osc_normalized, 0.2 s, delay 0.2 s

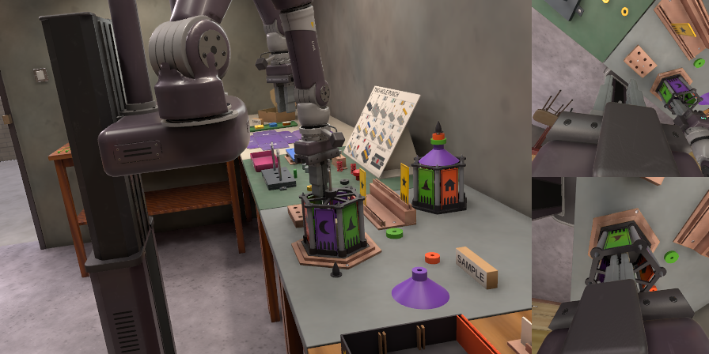R 304 35 139, 0 0 -100, 87 49 0, 5. L 291 332 298, 0 0 -100, 52 -85 0, 26. Base. Camera 84 -974 475, 9 96 -27, 99 -13 -11

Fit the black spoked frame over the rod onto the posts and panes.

[0.003, 0.003, -0.001, -0.006, -0.004, 0.001, 0.60, 0.000, 0.000, 0.000, 0.000, 0.000, 0.000, 0.44, 0.000, 0.000, 0.000]
